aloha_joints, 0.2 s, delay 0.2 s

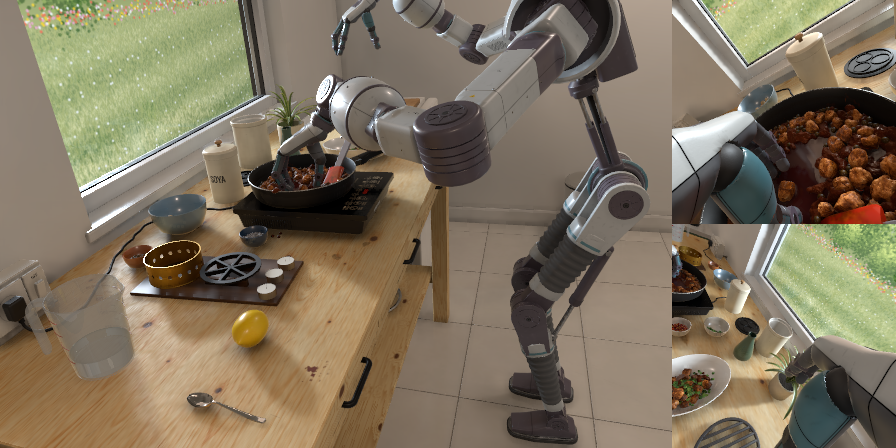R joints 73 57 -21 106 80 -92 -2, 681 -366 1214, 0 -1 -100, 82 58 -1, 119, tips 21 -14 152, 30 130 154, 6 130 155. L joints 71 67 -58 123 41 -78 69, 652 331 975, 0 0 -100, -96 -26 0, 49, tips 22 -23 153, 30 -93 154, 6 -93 154. Torso joints 497. Base. Camera 122 1514 1461, 32 -84 -43, -95 -31 -10
[1.242, 1.175, -1.018, 2.142, 0.710, -1.369, 1.201, 0.41, 0.022, -0.023, 0.153, 0.030, -0.093, 0.154, 0.006, -0.093, 0.154, 1.279, 1.003, -0.370, 1.854, 1.389, -1.604, -0.034, 1.00, 0.021, -0.014, 0.152, 0.030, 0.130, 0.154, 0.006, 0.130, 0.155, 0.497, 0.000, 0.000, 0.000]

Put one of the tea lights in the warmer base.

[1.268, 1.189, -0.993, 2.155, 0.756, -1.391, 1.174, 0.42, 0.022, -0.023, 0.153, 0.030, -0.092, 0.154, 0.006, -0.094, 0.154, 1.278, 1.004, -0.369, 1.855, 1.389, -1.604, -0.034, 1.00, 0.021, -0.014, 0.152, 0.030, 0.130, 0.154, 0.006, 0.130, 0.155, 0.497, 0.000, 0.000, 0.000]
